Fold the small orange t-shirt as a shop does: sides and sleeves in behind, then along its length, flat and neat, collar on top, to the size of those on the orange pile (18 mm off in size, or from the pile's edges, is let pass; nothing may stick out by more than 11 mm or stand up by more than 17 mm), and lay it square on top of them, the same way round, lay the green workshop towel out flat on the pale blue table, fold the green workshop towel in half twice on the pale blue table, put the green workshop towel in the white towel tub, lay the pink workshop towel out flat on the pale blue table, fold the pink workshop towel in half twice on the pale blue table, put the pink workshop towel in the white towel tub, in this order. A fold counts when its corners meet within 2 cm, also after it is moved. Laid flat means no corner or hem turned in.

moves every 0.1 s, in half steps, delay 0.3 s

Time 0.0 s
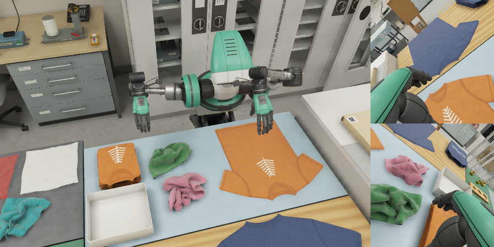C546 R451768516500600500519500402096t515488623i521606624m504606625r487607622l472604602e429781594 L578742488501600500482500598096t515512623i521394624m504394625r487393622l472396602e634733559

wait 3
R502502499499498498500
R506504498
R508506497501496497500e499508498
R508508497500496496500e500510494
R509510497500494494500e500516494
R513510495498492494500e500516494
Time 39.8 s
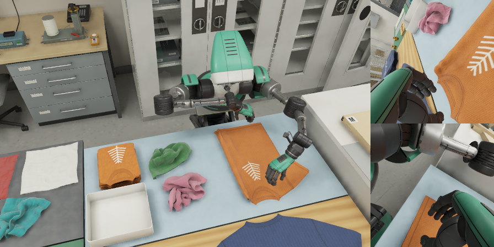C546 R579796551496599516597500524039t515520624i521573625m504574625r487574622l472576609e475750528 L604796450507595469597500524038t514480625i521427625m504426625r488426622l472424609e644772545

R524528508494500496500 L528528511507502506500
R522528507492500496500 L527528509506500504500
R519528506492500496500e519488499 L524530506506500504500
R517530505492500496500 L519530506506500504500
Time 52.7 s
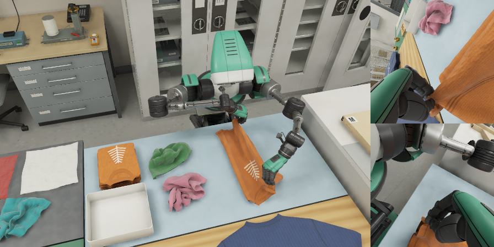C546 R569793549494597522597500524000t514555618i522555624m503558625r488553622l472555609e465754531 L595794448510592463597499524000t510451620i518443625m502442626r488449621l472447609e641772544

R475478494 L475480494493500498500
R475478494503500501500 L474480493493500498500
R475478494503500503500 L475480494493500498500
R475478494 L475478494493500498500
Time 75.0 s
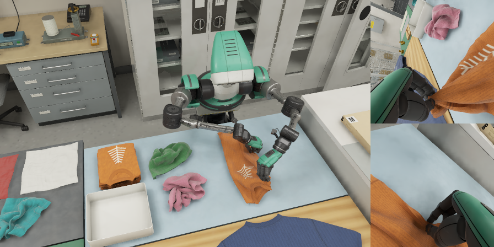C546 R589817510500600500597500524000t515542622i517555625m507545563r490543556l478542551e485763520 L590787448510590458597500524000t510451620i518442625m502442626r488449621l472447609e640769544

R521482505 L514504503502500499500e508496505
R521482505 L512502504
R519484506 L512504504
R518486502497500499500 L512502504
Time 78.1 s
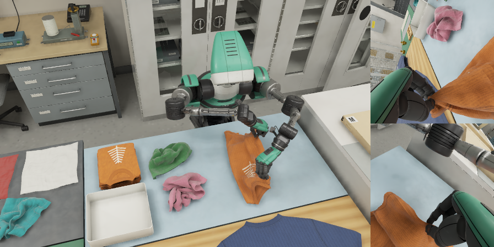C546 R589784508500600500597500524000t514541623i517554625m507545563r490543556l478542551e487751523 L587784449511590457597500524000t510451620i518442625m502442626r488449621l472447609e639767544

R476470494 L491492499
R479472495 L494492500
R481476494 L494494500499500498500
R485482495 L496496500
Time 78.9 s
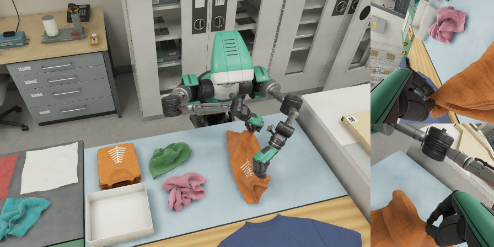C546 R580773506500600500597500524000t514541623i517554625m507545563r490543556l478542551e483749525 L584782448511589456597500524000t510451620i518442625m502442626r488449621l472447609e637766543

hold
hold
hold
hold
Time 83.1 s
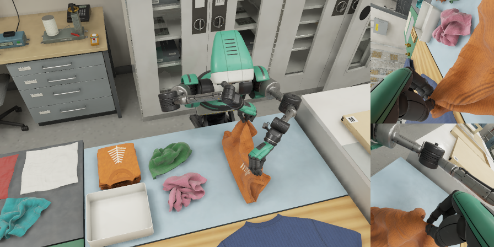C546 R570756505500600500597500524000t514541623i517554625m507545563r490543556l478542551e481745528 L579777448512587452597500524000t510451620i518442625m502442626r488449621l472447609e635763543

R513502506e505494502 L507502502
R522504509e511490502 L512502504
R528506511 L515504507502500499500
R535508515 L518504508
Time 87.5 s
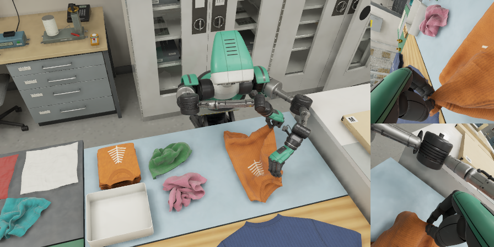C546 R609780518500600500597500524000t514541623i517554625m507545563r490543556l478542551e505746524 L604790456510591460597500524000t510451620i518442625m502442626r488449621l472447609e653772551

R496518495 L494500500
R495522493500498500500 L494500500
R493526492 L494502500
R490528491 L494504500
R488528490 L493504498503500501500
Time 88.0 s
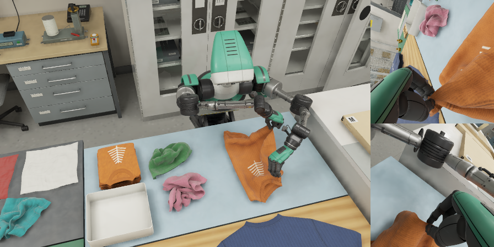C546 R609782517500600500597500524000t514541623i517554625m507545563r490543556l478542551e504747523 L604790456510591460597500524000t510451620i518442625m502442626r488449621l472447609e653772551

R485526488e484506497 L495502498
R481524490 L495502498
R479522489
R477524489 L496502500
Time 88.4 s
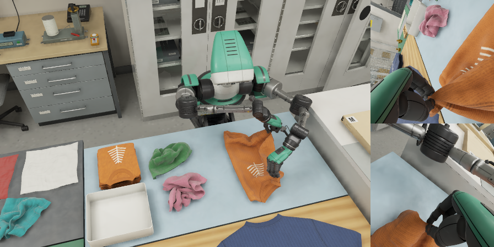C546 R607788515500600500597500525000t514541623i517554625m507545563r490543556l478542551e502750522 L602791456510592461597500524000t510451620i518442625m502442626r488449621l472447609e652773550

R476524487 L495502498
R476522487 L495502498
R476522487 L497502497502498499500
R474522488 L497502499
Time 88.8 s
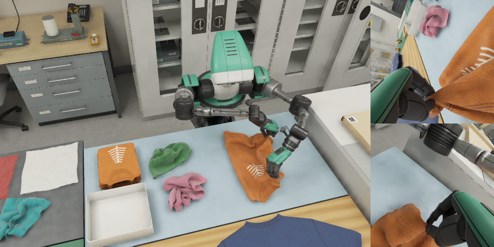C546 R603793513500600500597500525000t514541623i517554625m507545563r490543556l478542551e498752521 L602792455510592461597500524000t510451620i518442625m502442626r488449621l472447609e651773550

R474522488 L497504499
R476522487 L497504499
R479522489 L497504497501502502500
R479522489e484502502 L497504497
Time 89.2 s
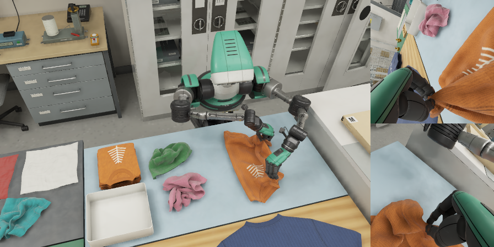C546 R598797510500600500597500525000t514541623i517554625m507545563r490543556l478542551e493755521 L601792455510592462597499525000t510451620i518442625m502442626r488449621l472447609e651773549

R477522489e482502502 L497504499500500500500
R477522489e483510500 L497504499
R477522489 L497506499
R479520489 L497506497
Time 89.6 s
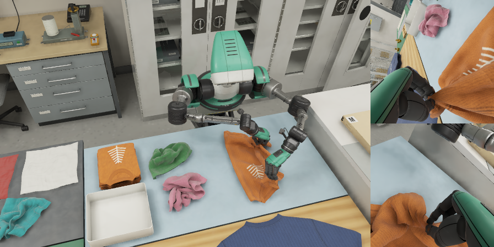C546 R593802508500600500597500525000t514541623i517554625m507545563r490543556l478542551e489757521 L600794454509592462597500524000t510451620i518442625m502442626r488449621l472447609e650773549

R481518490 L497506499
R485514493
R490510495 L500500500
R494504496 L500500500
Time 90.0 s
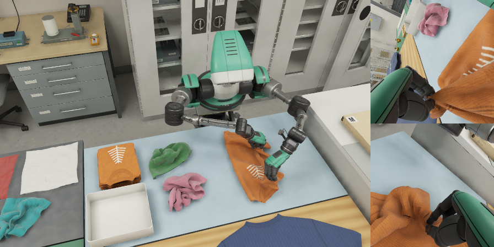C546 R589806506500600500597500525000t514541623i517554625m507545563r490543556l478542551e485760520 L600795454510592462597500524000t510451620i518442625m502442626r488449621l472447609e650774548

hold
hold
hold
hold
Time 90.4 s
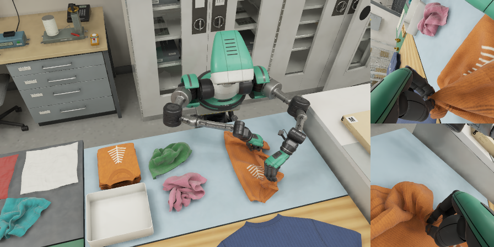C546 R587808505500600500597500525000t514541623i517554625m507545563r490543556l478542551e484761520 L600795454510592462597500524000t510451620i518442625m502442626r488449621l472447609e650774548

Rt504527487i505472485m500500502r500500502l501499501
Rt502510496i502488495m500497504r500499504l501498505
Rt501496501i499502500m500499509r500498508l500499505
Rt501493501i499504500m500500506r500499505l500499503
Rt501493502i499505501m500500503l500500502
Rt500495501m500500502r500500502l500500502
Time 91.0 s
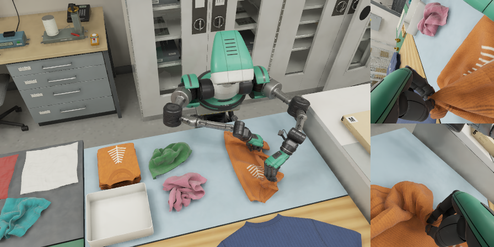C546 R587808505500600500597500525000t514540623i517555625m507543568r490541561l479540555e484761520 L600795454510592462597500524000t510451620i518442625m502442626r488449621l472447609e650774548

R499498503t500496500i499504500l500500502
R499496503t500499500i500501500m500500502r500500502
R500490500t500495500i499505500m499500502
R500484500t500498500i500502500r500499501l500499501
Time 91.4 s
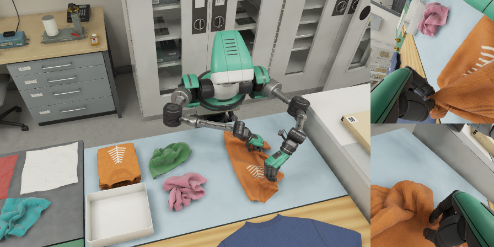C546 R587808505500600500597500525003t515533624i516560626m507543572r490541564l478540558e484761520 L600795454510592462597500524000t510451620i518442625m502442626r488449621l472447609e650774548

R501470502t500494500i499506500
R501456502t500499500i500502500e506480504
R507452506t500496500i500505500l501500501e510476505
R513458512t500499500i500502500e514478503
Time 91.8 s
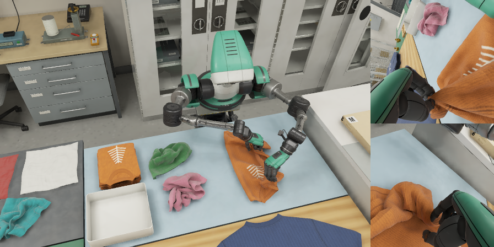C546 R587805505500600500597500525009t515529624i515563625m506543574r490540566l478539559e484760521 L600795454510592462597500524000t510451620i518442625m502442626r488449621l472447609e650774548

R525468521t500496500i499505500e522482501
R537470525t500499500i499502500e532480501
R545474528t501496500i500504500 Le500494500
R546480528t500498500i500501500
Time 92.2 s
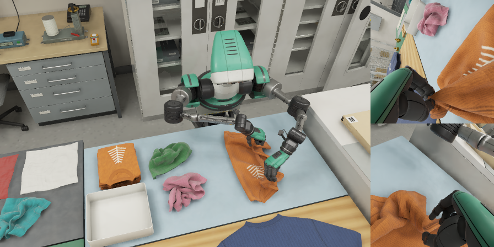C546 R589797507500600500597500525014t515526624i515568626m506543574r490540566l479539560e487756521 L600795454510592462597500524000t510451620i518442625m502442626r488449621l472447609e650774548

R547488523t500497500i500503500
R545498518i500501500
R545502513t500498500i500502500
R545502511
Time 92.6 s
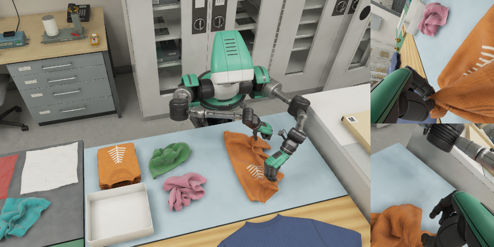C546 R599793512500600500597500525019t515523624i515571626m506543574r490540566l479539560e495752522 L600795454510592462597500524000t510451620i518442625m502442626r488449621l472447609e650773549

R543506512t500498500i500502500
R540508511
R532510507
R524508506
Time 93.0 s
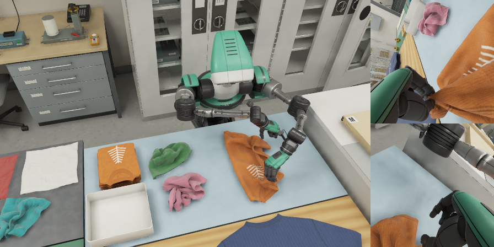C546 R607794514500600500597500525022t515521624i515573626m506543574r490540566l479539560e503752521 L600795454510592462597500524000t510451620i518442625m502442626r488449621l472447609e650773549

R512506504e510492505
Re505494502
R500498500
hold
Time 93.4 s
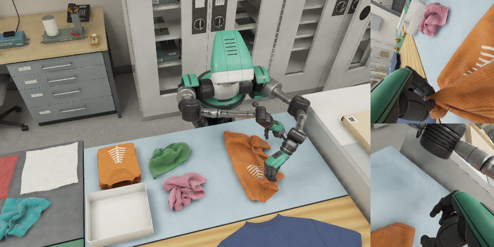C546 R613795515500600500597500525023t515520624i515573626m506543574r490540566l479539560e508752521 L600795454510592462597500524000t510451620i518442625m502442626r488449621l472447609e650773548

hold
hold
hold
hold
R501504502500504500500
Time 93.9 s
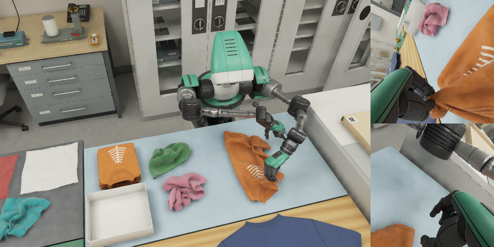C546 R613795515500600500597500525023t515520624i515574626m506543574r490540566l479539560e508752521 L600795454510592462597500524000t510451620i518442625m502442626r488449621l472447609e650774548

R501508502500510500500t500502500i499498500
R501516502500516500500t500501500i499499500
R501520502499522498500t500501500i500499500
R501526504499526498500i500499500
R501526504499528498500t500502500i500498500
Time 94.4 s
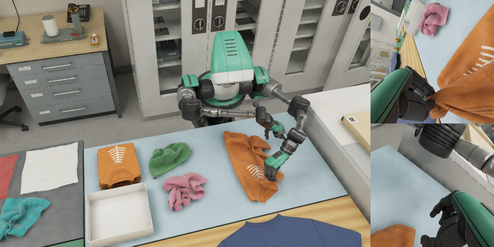C546 R613797515500600500598500519022t515521624i515573626m506543574r490540566l479539560e507751522 L600795454510592462597500524000t510451620i518442625m502442626r488449621l472447609e650774548

R501530504499528498500t500505499i500494499m500500499l500500499e493476511
R501530502499528498500t500502500i500498500m500501500l500499500e495470515
R499532503499524498500t500504499i500495499l500500499e499470515
R500532504499520498500t500499500i500501500l500500501
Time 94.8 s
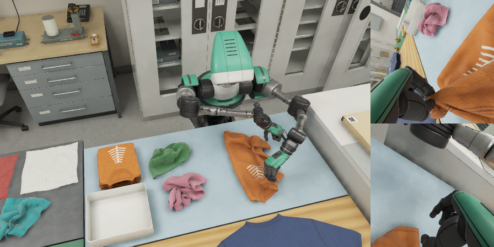C546 R613803516501600500600499500018t515523624i515570625m506543574r490540566l479539560e505748523 L600795454510592462597500524000t510451620i518442625m502442626r488449621l472447609e650774548

R497532503499514498500
R495534504t500498501
R492532501
R492530501l500500499
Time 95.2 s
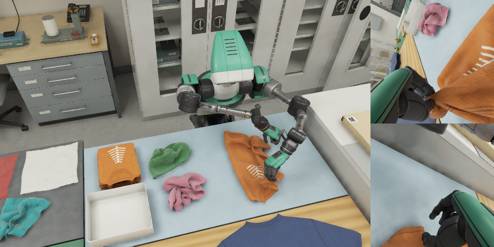C546 R613809516503600499599497486017t515525624i515569625m506544574r490540566l479539560e505743526 L600795454510592462597500524000t510451620i518442625m502442626r488449621l472447609e650773549

R494522500
R494516502
hold
hold
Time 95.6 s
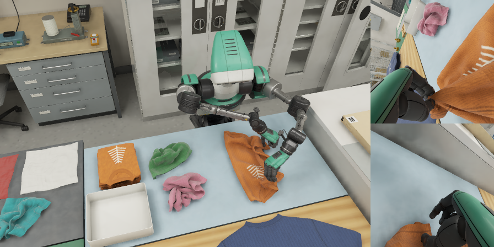C546 R612815517503600499599497485019t515523625i515570625m506544574r490540566l479539559e505744525 L600795454510592462597500524000t510451620i518442625m502442626r488449621l472447609e650773549

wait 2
R500500500
R500504500
R500506500
R500506500
R501504502
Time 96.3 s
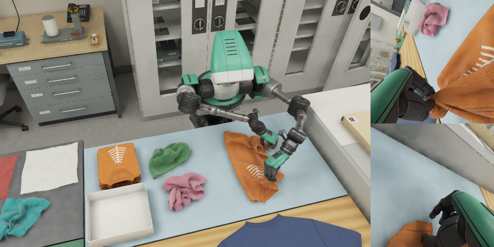C546 R611816517503600499599497485019t515524625i515570625m506544574r490540566l478539559e505745525 L600795454510592462597500524000t510451620i518442625m502442626r488449621l472447609e650773549

R501504502
R501506502
R500506500
hold
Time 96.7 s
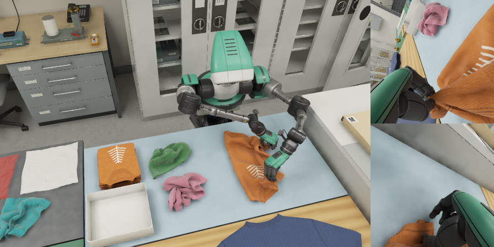C546 R611817517503600499599497485019t515523625i515570625m506544574r490540566l478539559e505745524 L600795454510592462597500524000t510451620i518442625m502442626r488449621l472447609e650773549

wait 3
R500504500t501503500i500498500
Rt501512498i501490498m500500498r500501499l500500499
Rt501504499i500498499m500499500r500501500l501500500
Rt501511497i501490497m500500499r500500499l501500499
Rt501519494i502482494m500500497r500500497l501500498
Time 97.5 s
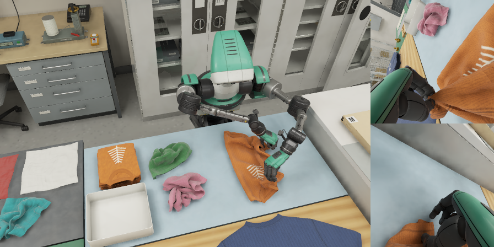C546 R611817517503600499599497485013t515527624i516567625m506544574r490540566l478539559e505745524 L600795454510592462597500524000t510451620i518442625m502442626r488449621l472447609e650773549

Rt503529488i504472488
R501502502i504480491m500500497r500500497l500500497
R501504502t501515494i502487495m500500497r500500497
R500504500t501508498i501493499m500500497l501501498
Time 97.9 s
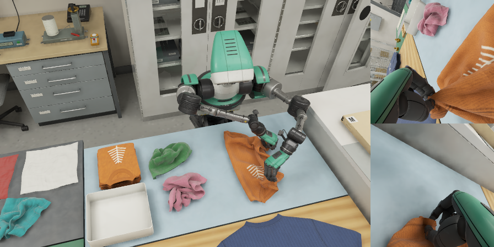C546 R611818517503600499599497485000t516540621i517554621m506544571r490540563l479539557e505745524 L600795454510592462597500524000t510451620i518442625m502442626r488449621l472447609e650773549

R500506500t500504500i500497500m500500497r500500497l501501498
R498506501t500502500i500498500m500500497l500501498
Rt500500501i500499501m500500497r499501497l500500498
Rt500499501i500500501m500500499r499500499l500500499
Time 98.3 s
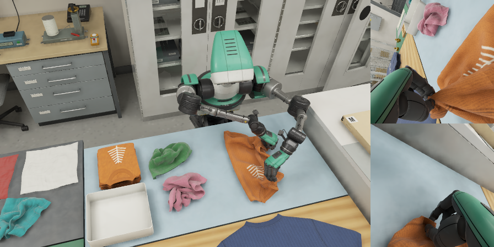C546 R612818517503600499599497485000t516540622i517555623m506544567r491540560l479540554e505745524 L600795454510592462597500524000t510451620i518442625m502442626r488449621l472447609e650773549

Rt499495502i499503501m500500502r500500502l500500502
R499506498t500491502i499506501m500500505r500499504l500499504
Rt500490502i499507501m500498505r500500507l500499503
R497506499t500489502i499507501m500498505l501498503
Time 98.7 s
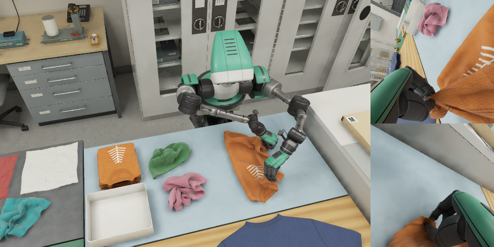C546 R612818517503600499599497485000t516541622i516556624m506544565r490540559l479540553e505745524 L600795454510592462597500524000t510451620i518442625m502442626r488449621l472447609e650773549

R498506501t499489502l501499503
Rt500498501i500498500m500501503l500500503
R498506501t500508498i501489497m500502500r500500499l500501500
Rt502517495i503480493m500501498r500500497l500501498
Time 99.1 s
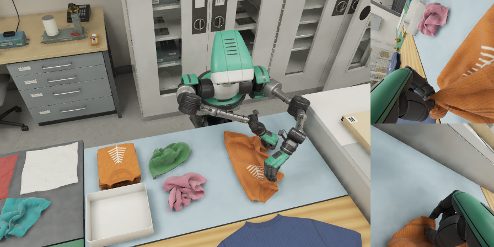C546 R612818517503600499599497485003t516535623i515563625m506542572r490540565l479538558e505745524 L600795454510592462597500524000t510451620i518442625m502442626r488449621l472447609e650773549

Rt502520492i504480491m500500497l501501497
R500502500t503526487i505475487m500500497r500500497
Rt504529485i505473484m500500497r500500497l501501498
R500504500t504529485i504472484m500500497l500500498
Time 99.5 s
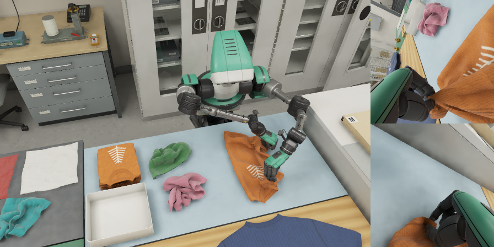C546 R611818517503600499599497485000t516540622i517555623m506543571r490540563l479539557e505745524 L600795454510592462597500524000t510451620i518442625m502442626r488449621l472447609e650773549

Rt504529484m500500497r500500497l500500498
Rt505530484i506470483m500500497l500500498
Rm500500497r500501497l500501498
Rl500501498
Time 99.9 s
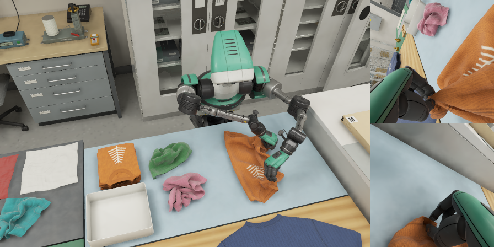C546 R611818517503600499599497485000t515542622i517555623m506543567r490540560l479540554e505745524 L600795454510592462597500524000t510451620i518442625m502442626r488449621l472447609e650773549

Rt505531483i506469482m500501498
Rr499501499l500501499
Rm500501499
Rr500501499
Rr500502499
